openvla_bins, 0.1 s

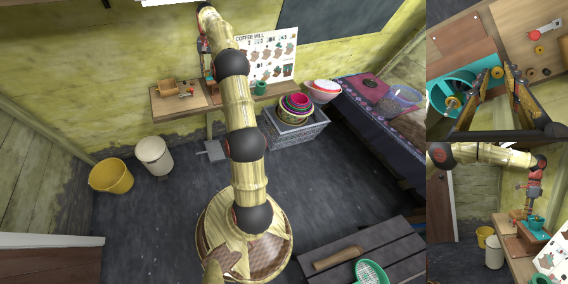R -33 -410 927, -1 53 85, -100 -6 3, 30. Base. Camera 1484, 0 -54 -84

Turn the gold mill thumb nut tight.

128 128 128 128 105 93 58 128 128 128
